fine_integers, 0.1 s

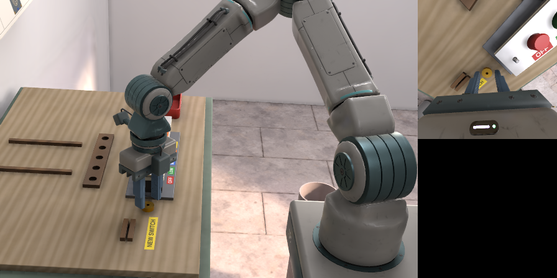R 452 -139 916, 0 0 -100, -67 -74 0, 34. Base. Camera 378 915 1661, -3 -87 -50, -100 1 5
45194,-13878,91595,29281,-11309,-19,3365,0,0,0

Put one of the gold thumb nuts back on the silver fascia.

45165,-13792,90586,29297,-11333,-32,3365,1,0,4
